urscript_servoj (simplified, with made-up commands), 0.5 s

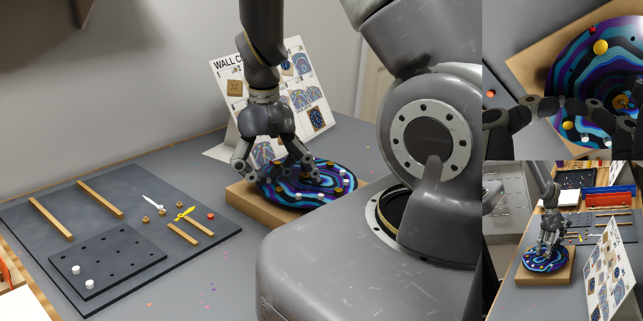R joints -2 38 -25 115 12 37 70, 511 -174 77, -3 -6 -100, -43 -90 7, 5, tips 0 -16 158, 30 94 176, 0 12 160, -30 95 176. Torso joints 798. Base. Camera -107 379 529, 71 -55 -44, -62 -79 -1
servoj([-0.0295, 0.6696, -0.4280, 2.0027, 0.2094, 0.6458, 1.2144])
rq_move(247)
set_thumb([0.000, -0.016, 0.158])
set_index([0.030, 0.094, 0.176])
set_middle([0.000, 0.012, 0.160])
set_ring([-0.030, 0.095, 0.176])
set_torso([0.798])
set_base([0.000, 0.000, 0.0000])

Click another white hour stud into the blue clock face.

servoj([-0.0875, 0.7217, -0.4598, 1.9902, 0.1974, 0.6215, 1.2766])
rq_move(255)
set_thumb([0.000, -0.011, 0.155])
set_middle([0.000, 0.004, 0.156])
set_ring([-0.030, 0.095, 0.177])
set_base([0.000, 0.000, 0.0001])
